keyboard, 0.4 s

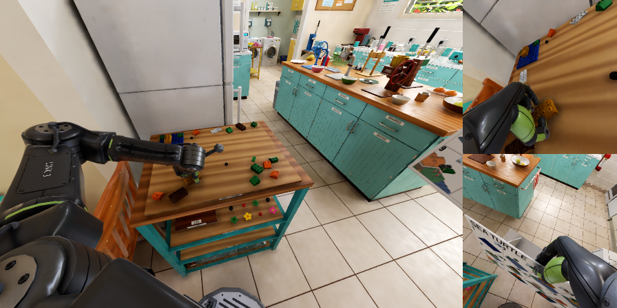R 641 74 134, -35 91 22, 93 32 18, 0, tips 15 40 124, 20 54 125, 4 53 125, -13 51 121, -27 51 109. L -160 494 413, 1 100 0, 62 0 -79, 15, tips 17 -26 106, 17 -68 108, 6 -44 74, -10 -40 66, -21 -39 59. Base. Head 24 41. Camera 1362, 0 66 75, 100 0 0

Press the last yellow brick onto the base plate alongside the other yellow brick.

L> f1 x8 thumb 0 -4 1 index 0 5 0
